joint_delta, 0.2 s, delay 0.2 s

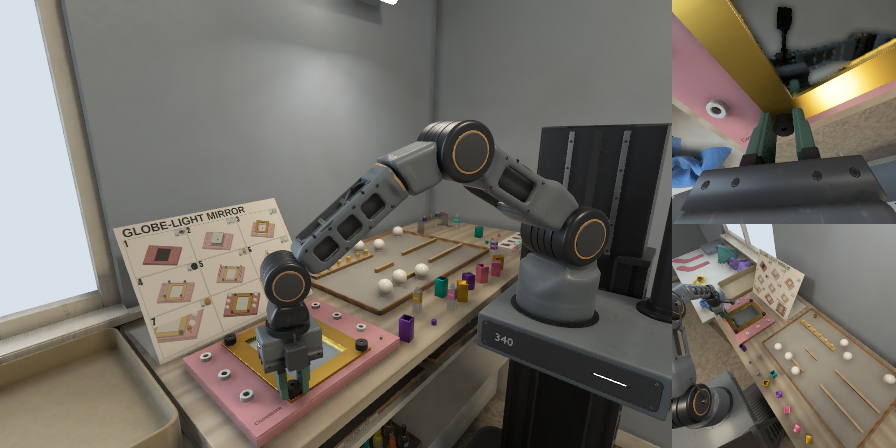R joints 26 51 76 1 53 84, 559 -244 48, 0 1 -100, -93 36 0, 24. Torso joints 499. Base. Camera 847 174 450, -67 -70 -25, -72 70 -3

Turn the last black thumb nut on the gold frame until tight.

R499502496498506999494
